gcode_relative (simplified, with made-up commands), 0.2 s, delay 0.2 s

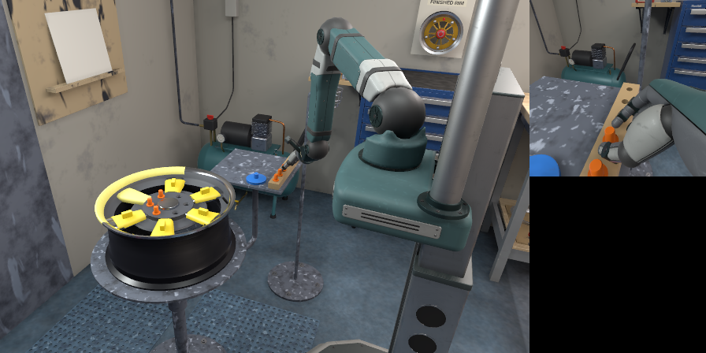R 453 -393 43, 66 0 -75, 0 -100 -1, 14, tips 15 26 124, 15 68 125, 6 43 74. Base. Camera 1 873 698, 34 -82 -46, -92 -40 2

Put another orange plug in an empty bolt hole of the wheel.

G91 G1 X0.0 Y0.0 Z0.0 A0.0 B0.0 C0.0 S8.0
M100 (thumb) -0.1 5.2 0.0
M100 (index) 0.2 -3.8 0.1
